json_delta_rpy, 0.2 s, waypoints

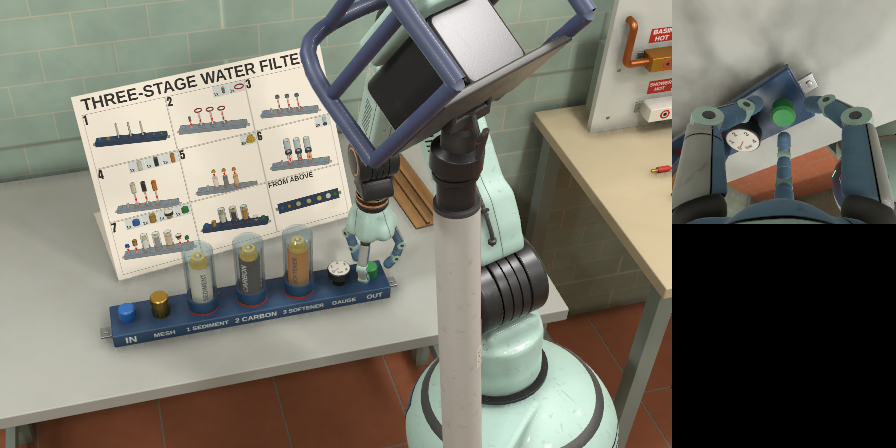R 285 -177 61, 0 0 -100, -97 26 0, 53, tips 0 -35 147, 30 17 147, -30 17 147. Base. Camera -335 944 1266, 40 -64 -65, -85 -53 1

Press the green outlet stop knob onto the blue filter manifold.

{"arm": {"position": {"x": -5.1, "y": 3.9, "z": 29.3}, "grip": 0.49, "thumb": {"thumb_x": 0.0, "thumb_y": -7.6, "thumb_z": -0.3}, "index": {"index_x": 6.8, "index_y": 4.0, "index_z": -0.3}, "middle": {"middle_x": -7.2, "middle_y": 4.0, "middle_z": -0.4}}}
